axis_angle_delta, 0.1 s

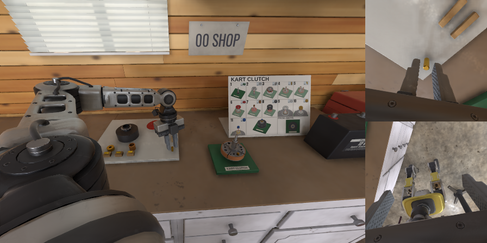R 325 -103 433, 0 0 -100, 0 -100 0, 110. L 340 428 43, -3 -15 -99, 99 -15 -1, 21. Base. Head 50 33. Camera 97 68 444, 54 64 -54, 77 -64 0

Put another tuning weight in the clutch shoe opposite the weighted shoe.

left rotation: -0.25 -0.96 -0.10 0.1; gripper: 0.0
base: 0.0 0.0 0.0
